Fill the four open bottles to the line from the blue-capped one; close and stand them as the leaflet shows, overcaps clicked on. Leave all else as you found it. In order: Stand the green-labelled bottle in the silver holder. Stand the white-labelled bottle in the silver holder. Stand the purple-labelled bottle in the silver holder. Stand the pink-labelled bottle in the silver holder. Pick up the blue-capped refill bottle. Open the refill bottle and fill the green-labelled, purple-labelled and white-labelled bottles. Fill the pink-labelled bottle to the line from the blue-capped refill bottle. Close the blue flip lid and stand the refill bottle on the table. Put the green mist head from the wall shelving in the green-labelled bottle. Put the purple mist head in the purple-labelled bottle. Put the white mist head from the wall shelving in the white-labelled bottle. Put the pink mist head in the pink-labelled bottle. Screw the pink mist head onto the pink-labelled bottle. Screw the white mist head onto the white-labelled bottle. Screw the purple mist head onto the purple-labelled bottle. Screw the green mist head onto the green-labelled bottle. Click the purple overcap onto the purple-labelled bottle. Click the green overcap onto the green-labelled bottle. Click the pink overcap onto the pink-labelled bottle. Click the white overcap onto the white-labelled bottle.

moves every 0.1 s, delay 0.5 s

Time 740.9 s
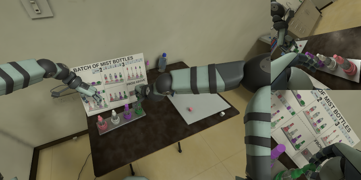C548 R501623350495599512462487592013t512526604i519551605m505552604r492537546e568541299 L443622340502600495401503511050t512492604i520430605m505430605r492466555e399545286 E500548

hold
Rt503514497m500494498
hold
hold
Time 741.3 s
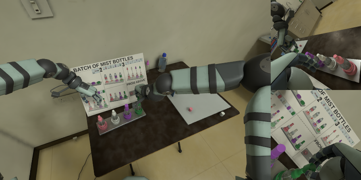C548 R501623350495599511462487592013t512526604i519551605m505552604r492537546e568541299 L443622340502600495401503511050t512492604i520430605m505430605r492466555e399545286 E500548

R499501500499500498500
R498502501498500496500
R498503501499500496500t502514495i500492498
R500504500
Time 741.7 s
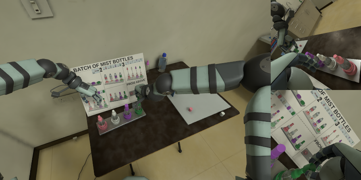C548 R501623350495599511462487592013t512526604i519551605m505552604r492537546e568541299 L443622340502600495401503511050t512492604i520430605m505430605r492466555e399545286 E500548

R501506499
R502505499
R501505499
R501505499
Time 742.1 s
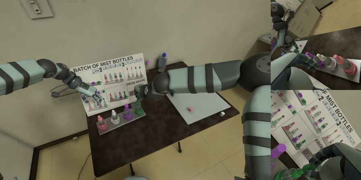C548 R501624350498599510462490592013t513526605i519551605m505551605r492537546e566541300 L443622340502600495401503511050t512492604i520430605m505430605r492466555e399545286 E500548

R500505499
R501504499
R501504499
R501503499
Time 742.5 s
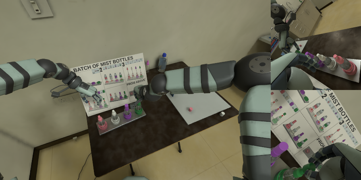C548 R501626351500600510462491592013t513526604i521551605m505552605r492537546e564542300 L443622340502600495401503511050t512492604i520430605m505430605r492466555e399545286 E500548

R501502499
R501502499
R500502499
R500502499
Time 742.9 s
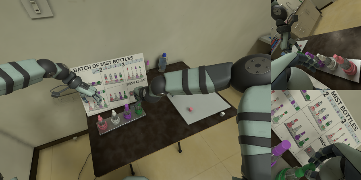C548 R501629351500600510462491592013t513526604i521551605m505552605r492537546e564543301 L443622340502600495401503511050t512492604i520430605m505430605r492466555e399545286 E500548

R501502499
R501502498
R501502498
R501502499
